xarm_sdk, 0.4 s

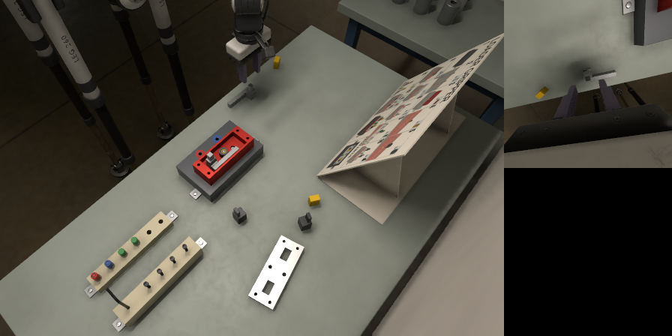R 525 127 95, 0 0 -100, -3 -100 0, 40. Base. Camera 1019 -389 823, -35 36 -87, 74 67 -2
arm.set_servo_cartesian([524.6, 127.3, 95.4, -180.0, -0.1, -1.7])
arm.set_gripper_position(312)
base.move(0.0, 0.0, 0.0)

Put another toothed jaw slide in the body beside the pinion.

arm.set_servo_cartesian([525.8, 127.5, 84.6, -179.9, 0.0, -1.7])
